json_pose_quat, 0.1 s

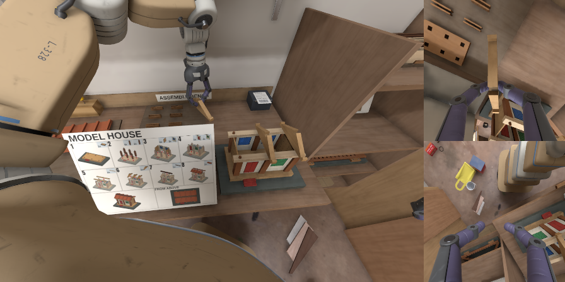R 293 -295 287, -1 0 -100, 1 100 0, 34, tips 0 -25 146, 0 25 147. L 502 281 218, 0 1 -100, 86 -51 0, 9, tips 0 12 145, 0 -14 146. Base. Head 25 50. Camera 89 33 550, 58 27 -77, 42 -91 0
{"right": {"position": [0.293, -0.295, 0.287], "rotation": [0.004, -0.003, -1.000, -0.001], "gripper": 0.034, "thumb": [0.000, -0.025, 0.146], "index": [0.000, 0.025, 0.147]}, "left": {"position": [0.502, 0.281, 0.218], "rotation": [0.002, -0.868, -0.497, -0.003], "gripper": 0.009, "thumb": [0.000, 0.012, 0.145], "index": [0.000, -0.014, 0.146]}, "base": [0.000, 0.000, 0.000], "head": [0.436, 0.873]}

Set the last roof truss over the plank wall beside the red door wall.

{"right": {"position": [0.293, -0.296, 0.287], "thumb": [0.000, -0.026, 0.146]}, "left": {"position": [0.498, 0.268, 0.220], "rotation": [0.002, -0.874, -0.485, -0.003], "gripper": 0.000, "thumb": [0.000, -0.014, 0.130], "index": [0.000, 0.024, 0.121]}, "head": [0.433, 0.873]}
